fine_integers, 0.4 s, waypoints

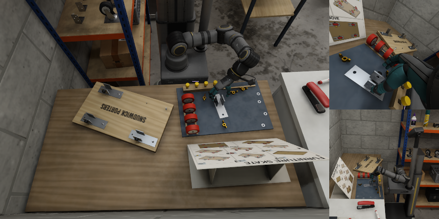R 385 198 78, 24 4 -97, 19 -98 1, 63, tips 12 1 104, 18 77 106, 3 77 105. Base. Camera 842 -33 890, -44 -4 -90, 1 100 -5
38451,19791,7790,-30897,-2932,-3780,6331,1225,136,10442,1783,7734,10558,342,7721,10550,0,0,0

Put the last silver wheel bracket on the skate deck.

38524,19885,6200,-30756,-3039,-3835,5512,1225,636,10442,1783,7334,10558,342,7221,10550,3,7,1
